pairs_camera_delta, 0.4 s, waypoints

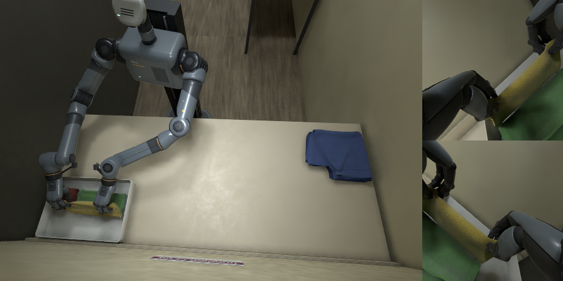R -683 297 1055, 7 70 71, 6 71 -70, 4, tips 18 39 122, 25 59 124, 6 61 124, -13 55 121. L -496 312 1046, -6 69 72, 27 -69 67, 4, tips 18 -39 122, 25 -59 124, 6 -60 124, -13 -55 121. Base. Camera 1196, -4 -39 -92

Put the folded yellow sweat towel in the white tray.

R: position x=+3 y=-12 z=+31 rotation rx=+6.5 ry=-0.6 rz=-0.4 grip=-4 thumb thumb_x=+0 thumb_y=+9 thumb_z=-3 index index_x=-1 index_y=-8 index_z=-3 middle middle_x=+0 middle_y=-4 middle_z=-2 ring ring_x=+0 ring_y=+0 ring_z=+0 | L: position x=+3 y=-12 z=+31 rotation rx=+6.2 ry=+1.7 rz=-0.9 grip=-4 thumb thumb_x=+0 thumb_y=-10 thumb_z=-3 index index_x=-1 index_y=+7 index_z=-3 middle middle_x=+0 middle_y=+5 middle_z=-2 ring ring_x=+0 ring_y=+0 ring_z=+0
